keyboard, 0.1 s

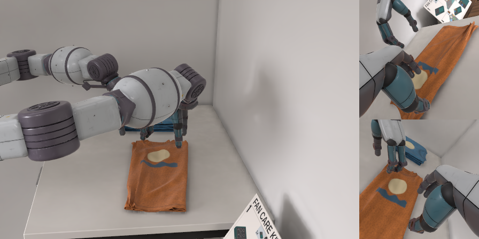R 15 630 1366, 0 100 1, 2 -1 100, 72, tips 21 12 153, 30 104 154, 6 104 155. L -145 678 1487, 9 100 -2, -87 9 49, 72, tips 21 -12 153, 30 -104 154, 5 -104 154. Base. Camera 775, 1 39 92, 100 -3 0

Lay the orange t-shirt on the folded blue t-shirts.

R> f4 w2 L> d2 s9 e4
